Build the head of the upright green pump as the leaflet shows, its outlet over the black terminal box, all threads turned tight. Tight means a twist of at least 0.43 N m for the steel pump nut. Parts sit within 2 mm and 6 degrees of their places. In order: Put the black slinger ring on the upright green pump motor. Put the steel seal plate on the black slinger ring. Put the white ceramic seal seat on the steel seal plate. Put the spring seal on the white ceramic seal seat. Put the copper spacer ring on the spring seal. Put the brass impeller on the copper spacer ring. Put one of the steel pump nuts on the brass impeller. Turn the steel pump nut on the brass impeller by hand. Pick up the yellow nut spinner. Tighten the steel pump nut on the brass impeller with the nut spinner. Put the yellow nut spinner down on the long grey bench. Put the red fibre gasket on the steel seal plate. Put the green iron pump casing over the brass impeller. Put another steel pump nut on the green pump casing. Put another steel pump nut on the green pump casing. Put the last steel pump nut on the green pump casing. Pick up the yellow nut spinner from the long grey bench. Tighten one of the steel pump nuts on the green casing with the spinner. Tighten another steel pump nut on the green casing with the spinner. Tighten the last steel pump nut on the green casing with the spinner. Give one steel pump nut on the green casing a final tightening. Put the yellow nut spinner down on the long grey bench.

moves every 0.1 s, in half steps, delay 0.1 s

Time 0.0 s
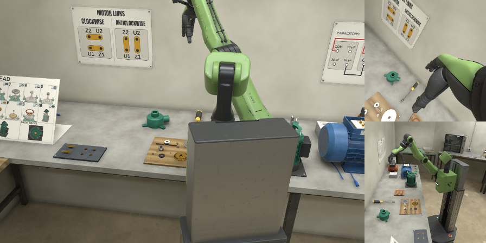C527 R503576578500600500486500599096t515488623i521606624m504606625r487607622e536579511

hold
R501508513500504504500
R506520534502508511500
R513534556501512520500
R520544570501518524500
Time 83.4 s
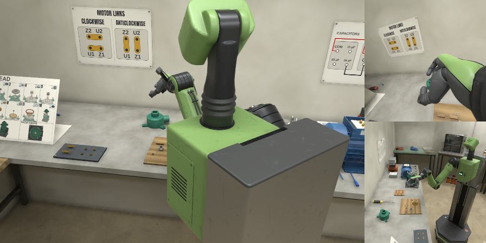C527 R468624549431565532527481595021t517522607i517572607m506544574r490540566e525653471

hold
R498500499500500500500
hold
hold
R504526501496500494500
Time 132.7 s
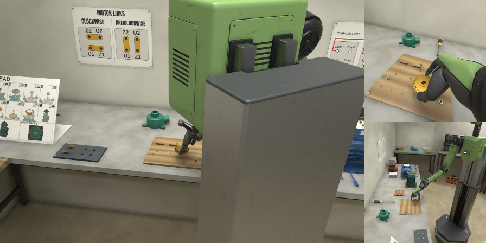C527 R500680533458590508519500598035t515512624i514581625m506544563r490542556e546614443

R549454500498522512500
R556452498497526514500
R558446494498528516500
R557440490498530516500
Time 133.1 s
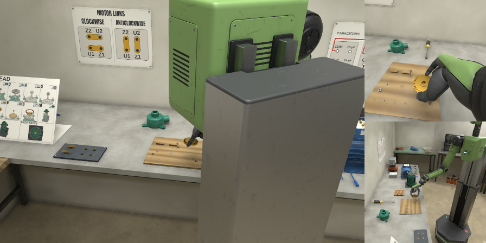C527 R511670534452587514535504594035t515512624i514581625m506544563r490542556e556616438

R556438483499530519500
R551434479499530519500
R547430471499528519500
R541426466501528520500
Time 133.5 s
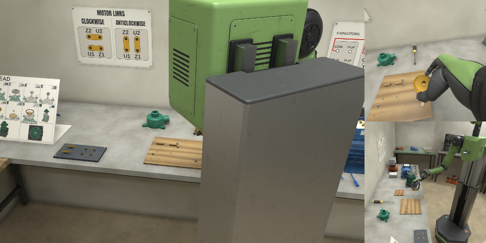C527 R522657530445580525553511584035t515512624i514581625m506544563r490542556e569615432

R533430463501524520500
R526440467500520517500
R512464479500512511500
R503486493
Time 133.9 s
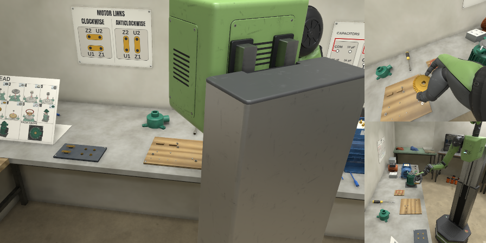C527 R529642524440572535565518574035t515512624i514581625m506544563r490542556e583612427

hold
hold
hold
hold
R499500497
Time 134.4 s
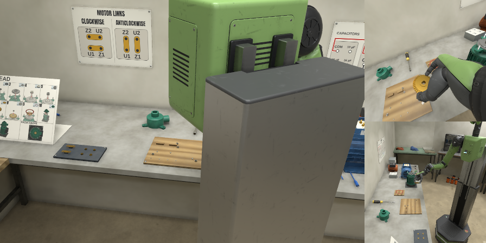C527 R528642524440572535565518574035t515512624i514581625m506544563r490542556e583612427

hold
hold
hold
B500500496
B500500483
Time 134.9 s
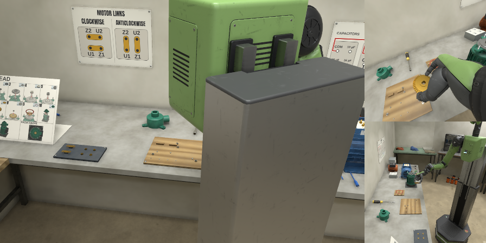C527 R528643523440572535565518574035t515512624i514581625m506544563r490542556e583612427

B500500465
R503498499 B500500448
B500500438
R503500497 B500500433
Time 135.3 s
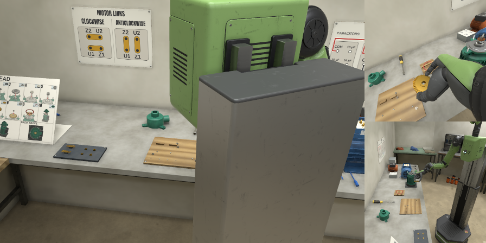C527 R541642523443572540571518568035t515512624i514581625m506544563r490542556e587612421

R501500498 B500500434
R500498500500502500500 B500500442
B500500455
R497498501500500500500 B500500472
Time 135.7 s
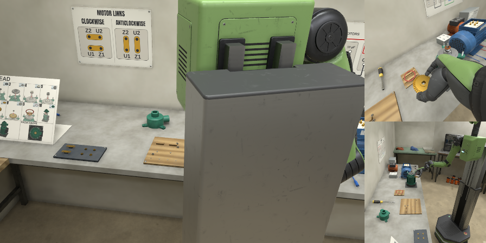C527 R571642515453572551584519551035t515512624i514581625m506544563r490542556e596612406

hold
R495500502
hold
hold
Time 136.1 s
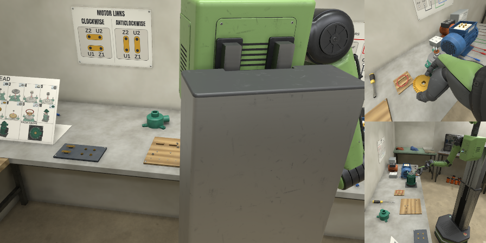C527 R575643514454572552585519549035t515512624i514581625m506544563r490542556e596612405

hold
hold
R519490505496504494500
R541480511492510488500
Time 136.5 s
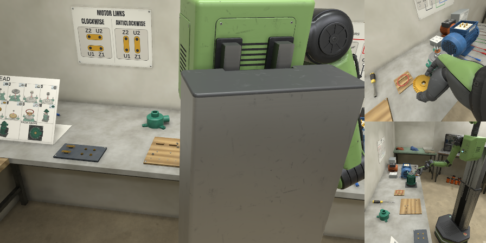C527 R575643514454572552585519549035t515512624i514581625m506544563r490542556e596612405

R558468516487514484500
R569460516486518482500
R577452512484520481500
R579446507484522481500
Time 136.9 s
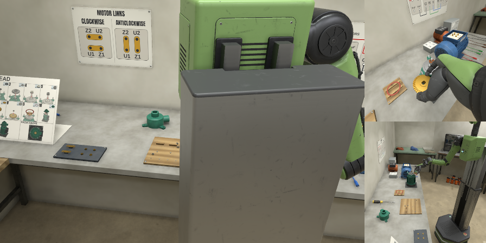C527 R586637517466580549591513540035t515512624i514581625m506544563r490542556e601609412

R577442501486524482500
R575444499487522482500
R565470497489516485500
R553500495492508488500
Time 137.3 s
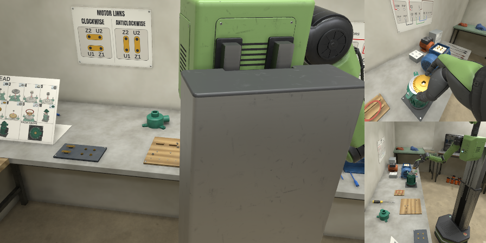C527 R603627517485588545597504523035t515512624i514581625m506544563r490542556e608603421

R532528495496500494500t500518498m500501500r500501499
R514538497499494497500
R503526499
R498508499
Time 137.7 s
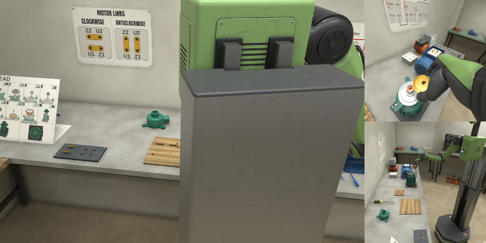C527 R611631517490591541598500522035t514512624i514581625m506545563r490543556e611601421

R498500499500498500500
hold
R500498500500500500500
R499498502500500500500
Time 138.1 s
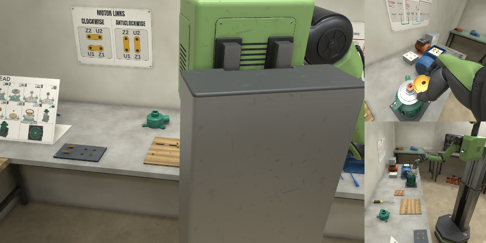C527 R610632517490591541597500524036t514512624i514580625m506545563r490543555e611601420

R494500517498494499500
R490502532494488498500
R487502540493486497500
R488504538494488498500
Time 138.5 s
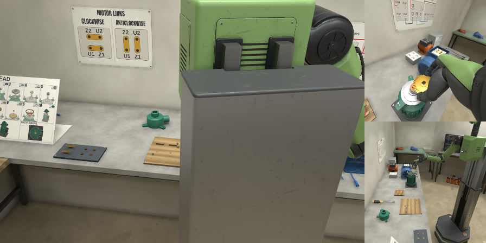C527 R609632522489592537595500530036t514512624i514580625m506545563r490543555e607602425

R491506529496490499500
R495510519498492499500
R496512509500494500500
R499514504502496501500t502519498
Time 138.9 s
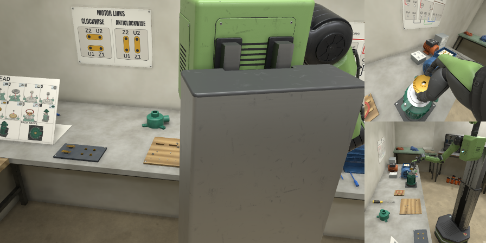C527 R608634527487593535594500535036t514512624i514580625m506545563r490543555e604603428

hold
R498502499500498500500
R498498499
hold
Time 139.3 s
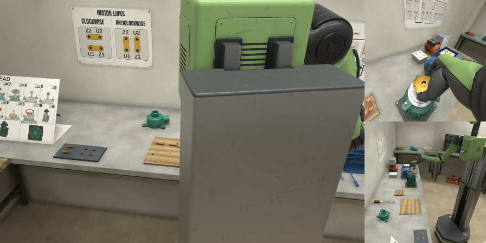C527 R607636527486593535593500537035t514512625i514581625m506545563r490543555e604603428

hold
R500502500
R500506500500498500500
R498510499
R498510499500498500500
R500510500500498500500
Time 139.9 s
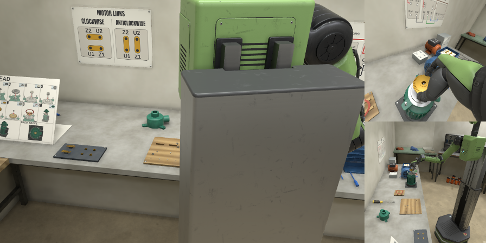C527 R607637527486593535593500538035t514512625i514581625m506545563r490543555e604603427

R500508500500498500500
R500508500500498500500
R500508500
hold
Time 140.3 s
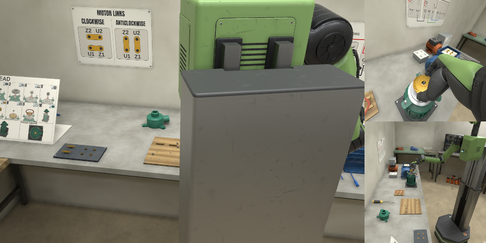C527 R608639527485593534592500539036t514512625i514581625m506545563r490543555e603604427

R498502499
hold
hold
Rt502516498i502485498
